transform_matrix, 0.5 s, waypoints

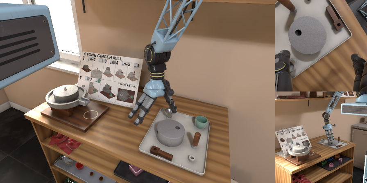R 554 -259 122, -14 -12 -98, -63 78 -1, 152, tips 0 -93 176, 30 122 160, 0 91 178, -30 124 157. Camera -44 -301 596, 83 20 -51, 24 -97 2
matrix: -0.764 -0.630 -0.138 0.554 -0.619 0.777 -0.119 -0.259 0.182 -0.005 -0.983 0.122; gripper: 0.152; thumb: 0.000 -0.093 0.176; index: 0.030 0.122 0.160; middle: 0.000 0.091 0.178; ring: -0.030 0.124 0.157

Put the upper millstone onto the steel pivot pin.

matrix: -0.950 -0.309 -0.051 0.547 -0.308 0.951 -0.020 -0.327 0.055 -0.003 -0.998 0.109; index: 0.030 0.125 0.156; ring: -0.030 0.124 0.158
